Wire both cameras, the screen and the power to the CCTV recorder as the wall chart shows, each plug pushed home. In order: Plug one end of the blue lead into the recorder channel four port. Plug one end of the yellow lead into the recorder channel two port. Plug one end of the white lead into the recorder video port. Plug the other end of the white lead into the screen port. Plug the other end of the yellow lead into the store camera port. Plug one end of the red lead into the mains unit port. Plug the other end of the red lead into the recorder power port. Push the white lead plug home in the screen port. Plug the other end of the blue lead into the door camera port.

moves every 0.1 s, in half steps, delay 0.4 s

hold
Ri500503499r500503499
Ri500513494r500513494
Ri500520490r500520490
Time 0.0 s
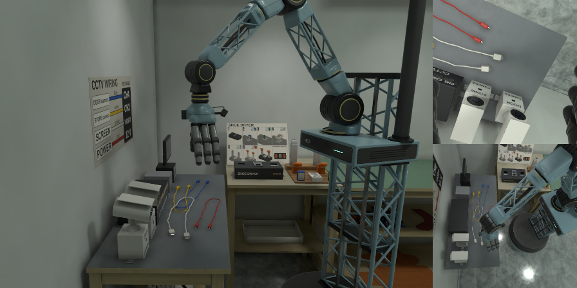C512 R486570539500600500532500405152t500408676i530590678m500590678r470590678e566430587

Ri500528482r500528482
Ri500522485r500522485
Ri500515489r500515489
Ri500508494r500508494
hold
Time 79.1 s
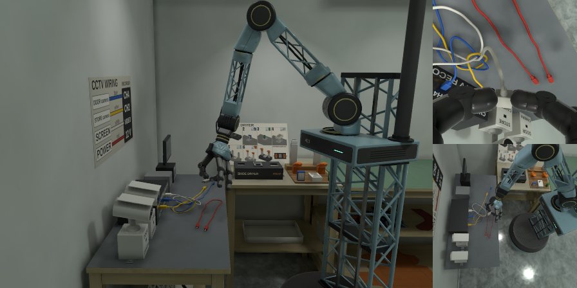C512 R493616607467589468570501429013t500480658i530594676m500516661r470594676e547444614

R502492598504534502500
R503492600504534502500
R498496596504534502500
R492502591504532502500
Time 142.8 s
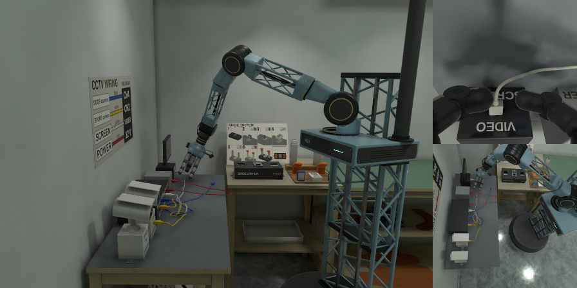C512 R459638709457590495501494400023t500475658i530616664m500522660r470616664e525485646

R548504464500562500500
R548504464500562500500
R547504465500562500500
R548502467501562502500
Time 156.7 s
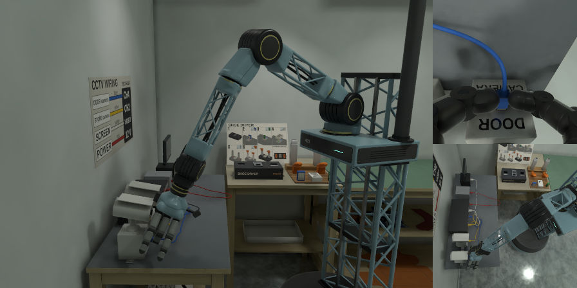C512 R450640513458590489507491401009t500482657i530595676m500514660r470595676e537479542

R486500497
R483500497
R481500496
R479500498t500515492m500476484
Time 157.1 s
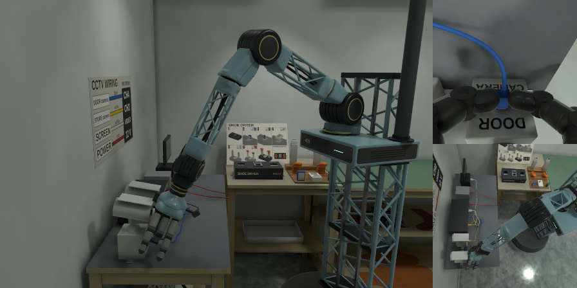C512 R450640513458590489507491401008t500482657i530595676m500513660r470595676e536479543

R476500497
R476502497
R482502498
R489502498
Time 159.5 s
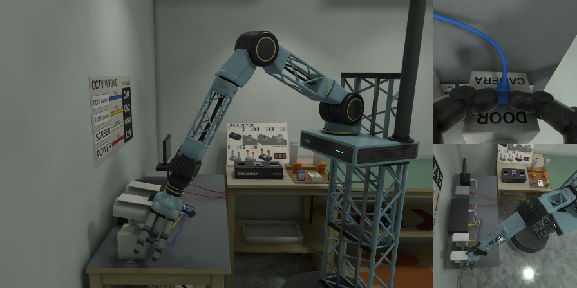C512 R446639512457590489507491401010t500481658i530595676m500514660r470595676e534480545

Ri500516490r500516489
R503500501i500514490r500514490
R508500502i500511492r500510492
R514498500i500506495
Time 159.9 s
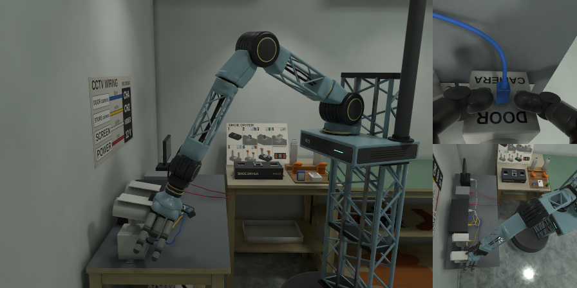C512 R446640512457590489507491401022t500475658i530603672m500520660r470603672e535480544

R520494501r500503497
R527484501i500502498
R534472501t500498500m500503500r500501499
R543452499t500494500m500506500
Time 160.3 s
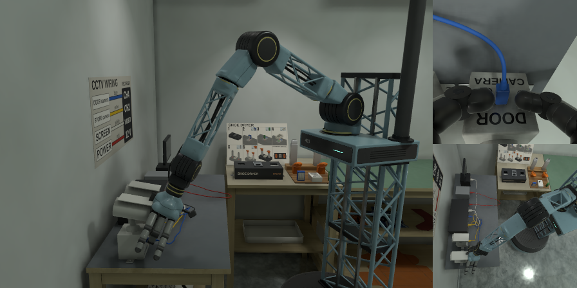C512 R447640512457590489507491401022t500476658i530623659m500521660r470622659e535480544

R550440499t500491500i500502498m500509500
R556432500i500503497
R557430502t500499500m500500501
R559428501t500499500m500501500
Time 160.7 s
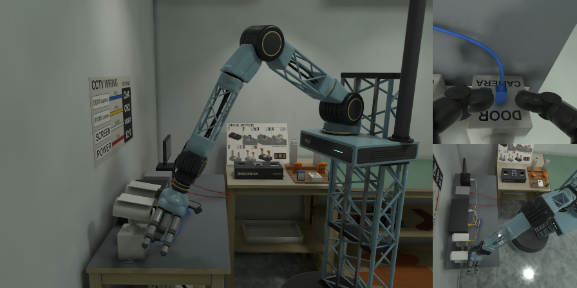C512 R452636512458590489507491401022t500476658i530623658m500521660r470624657e539475543

R559432501t500496500m500504500
R554438501t500492503m500508502
R544450501t500489509m500511508
R529468500t500491509m500509509
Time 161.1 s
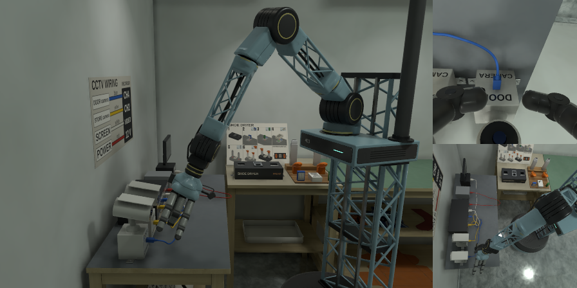C512 R464621512458590489507491401036t500469658i530622659m500528660r470624657e550462542

R514484500
Rt500497503
Rt500496502
Rt500499500
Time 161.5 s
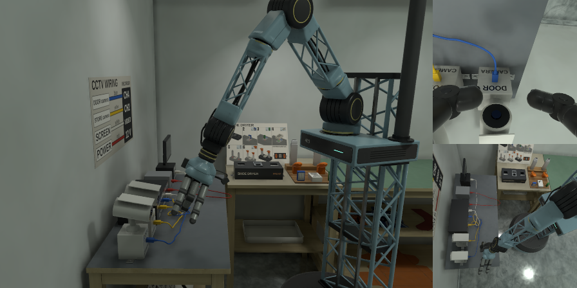C512 R474610512458590489507491401049t500463660i530622659m500535663r470624657e561449544

Rt500501499
hold
hold
hold
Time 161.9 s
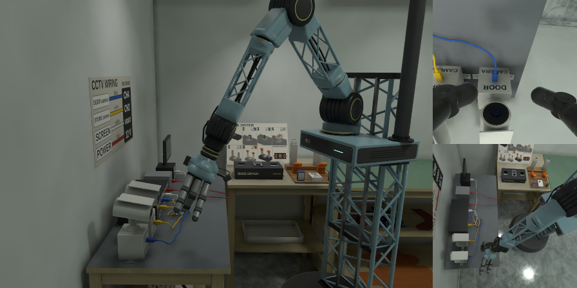C512 R476608512458590489507491401062t500456668i530622659m500541669r470624657e562447546

hold
hold
hold
hold
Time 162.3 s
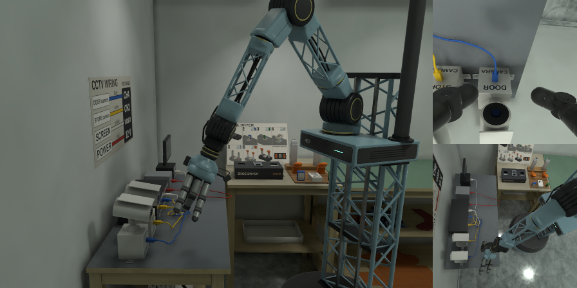C512 R476608512458590489507491401061t500457667i530622659m500541669r470624657e562447546

hold
hold
hold
hold
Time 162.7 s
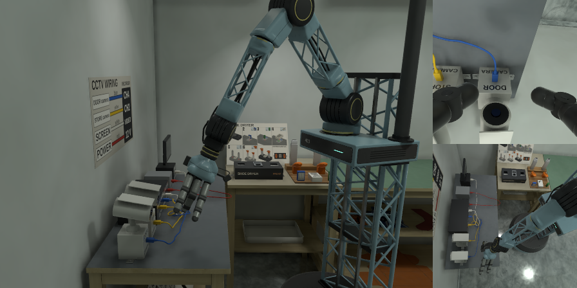C512 R476608512458590489507491401060t500458667i530622659m500541669r470624657e562447546

hold
hold
hold
hold
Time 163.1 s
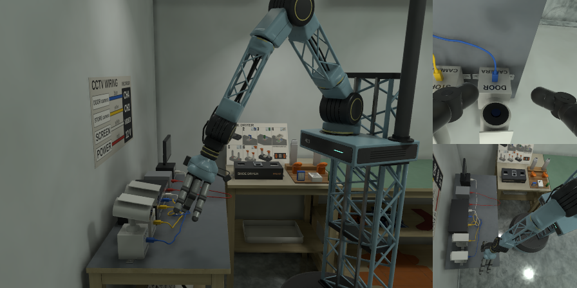C512 R476608512458590489507491401060t500458667i530622659m500541669r470624657e562447546

done
